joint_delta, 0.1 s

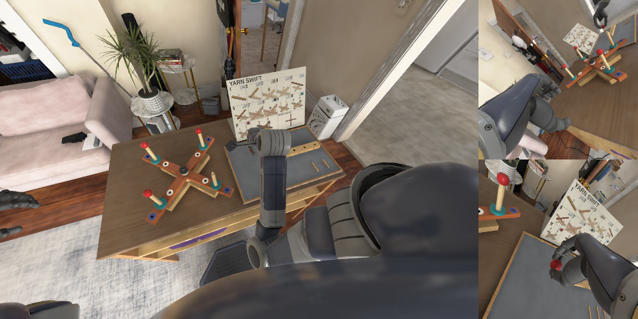R joints -64 22 65 126 -23 -89 -4, 443 -195 178, 10 -3 -99, 97 -21 10, 18, tips 16 30 124, 23 62 125, 6 63 125, -10 42 56, -22 41 51. L joints 97 64 -63 73 117 -94 -75, 382 472 244, 26 -31 -91, -58 70 -41, 56, tips 15 -11 125, 21 -82 126, 4 -82 125, -13 -83 122, -27 -84 109. Torso joints 672. Base. Head -19 56. Camera 100 -21 669, 53 -18 -83, -32 -95 0

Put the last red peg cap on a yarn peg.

R412521443515399456581485t500516495i499493498m500491497r500500500l500501500 Lt500500500i500500500r500500500l500500500 B500500500 E500500
